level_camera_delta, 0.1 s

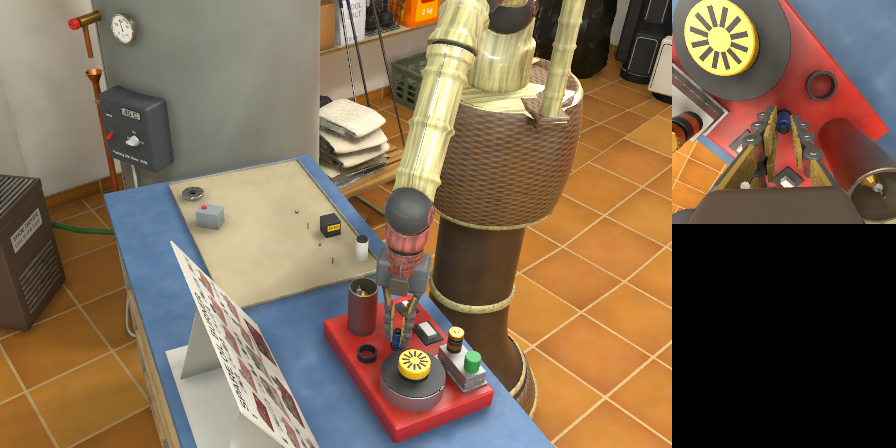R 138 912 955, 0 100 -1, -96 1 27, 16. Base. Camera 997, 1 57 82, 100 -2 0

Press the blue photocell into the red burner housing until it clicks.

R501498500500500500509 B500500500
